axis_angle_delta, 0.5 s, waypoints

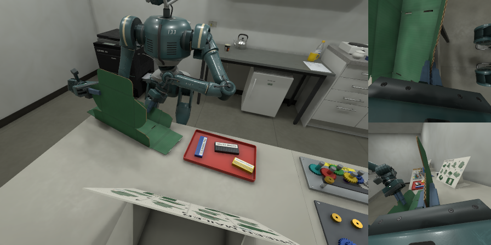R 486 -170 979, 28 95 14, 94 -30 13, 3. L 378 19 849, 35 -42 -84, -83 27 -48, 3. Base. Camera 1065 364 1387, -76 -16 -63, -25 97 6

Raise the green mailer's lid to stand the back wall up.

right position: 5.7 -1.8 -1.0; rotation: 0.27 0.96 0.03 20.8; gripper: 0.0
left position: 1.3 -0.4 0.6; rotation: 0.32 0.95 -0.01 18.1; gripper: 0.0
base: 0.0 0.0 0.0
